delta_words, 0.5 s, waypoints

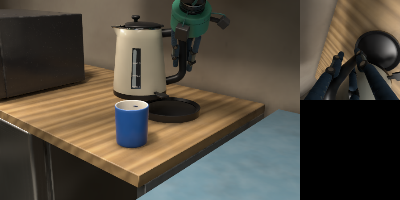R 103 194 987, -1 82 57, 60 46 -65, 34. Camera 347, 0 30 95, 100 -1 0

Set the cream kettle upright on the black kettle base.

R right 85 down 13 near 34 cw 13 tipleft 3 close 34
